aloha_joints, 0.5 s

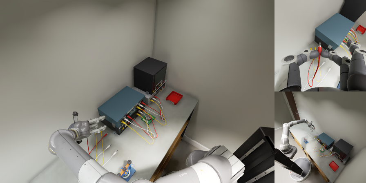R joints -37 72 -75 71 -1 71 137, 744 -186 304, 3 -78 -63, -98 -13 12, 4, tips 0 -16 158, 30 93 177, 0 11 161, -30 94 177. Torso joints 822. Base. Camera 378 272 1017, 11 -74 -67, -99 -14 -1
[-0.650, 1.261, -1.311, 1.243, -0.012, 1.237, 2.387, 0.03, 0.000, -0.016, 0.158, 0.030, 0.093, 0.177, 0.000, 0.011, 0.161, -0.030, 0.094, 0.177, 0.822, 0.000, 0.000, 0.000]

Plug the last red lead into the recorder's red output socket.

[-0.743, 1.084, -1.360, 1.323, -0.036, 1.005, 2.214, 0.00, 0.000, 0.006, 0.141, 0.030, 0.094, 0.176, 0.000, -0.023, 0.133, -0.030, 0.094, 0.177, 0.822, 0.000, 0.000, 0.000]
